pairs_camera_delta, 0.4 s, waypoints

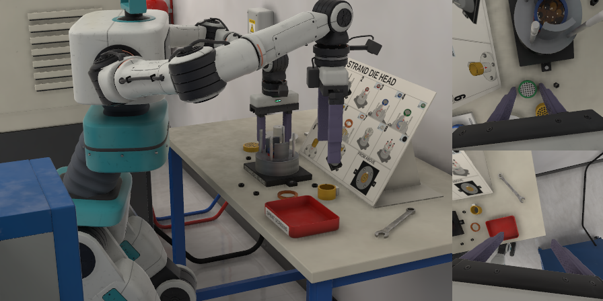R 205 -10 1504, 2 95 32, 2 32 -95, 128. L 135 0 2124, 2 95 33, -93 13 -34, 62. Base. Camera 706, -2 -95 -32

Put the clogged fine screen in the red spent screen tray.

L: position x=-2 y=-92 z=-42 rotation rx=+0.0 ry=+0.0 rz=-0.1 grip=-1 | base forward=+0 left=+0 turn_left=+0.0
